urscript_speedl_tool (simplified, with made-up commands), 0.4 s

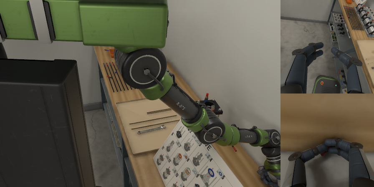R 583 920 663, 8 100 2, -38 1 93, 0, tips 0 -8 128, 12 3 130, -12 8 130. L -524 648 968, 6 65 76, 98 -18 8, 20, tips 0 19 145, 12 -18 147, -12 -18 147. Base. Camera 1780, 0 55 83, 100 -1 0

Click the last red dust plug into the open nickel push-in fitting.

right: speedl(in_tool([0.002, 0.000, -0.042, 0.00, 0.00, 0.00]), a=5)
right: rq_move(255)
right: set_thumb([0.000, 0.000, 0.000])
right: set_index([0.000, 0.000, 0.000])
right: set_middle([0.000, 0.000, 0.000])
left: speedl(in_tool([0.000, 0.000, 0.000, 0.00, 0.00, 0.00]), a=5)
left: rq_move(216)
left: set_thumb([0.000, 0.000, 0.000])
left: set_index([0.000, 0.000, 0.000])
left: set_middle([0.000, 0.000, 0.000])
set_base([0.000, 0.000, 0.000])
